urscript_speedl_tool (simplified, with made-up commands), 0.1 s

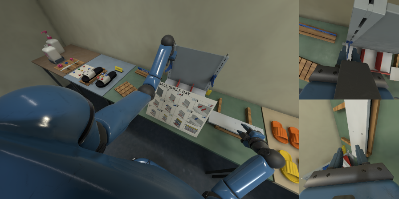R 582 609 244, 30 54 79, -22 84 -49, 40. L 161 434 720, 26 84 48, 88 0 -47, 20. Base. Camera 746, 0 79 62, 100 0 0

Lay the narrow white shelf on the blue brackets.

right: speedl(in_tool([0.040, 0.100, 0.024, -0.09, 0.25, 0.12]), a=5)
right: rq_move(148)
left: speedl(in_tool([0.000, 0.000, 0.000, 0.00, 0.00, 0.00]), a=5)
left: rq_move(202)
set_base([0.000, 0.000, 0.00])
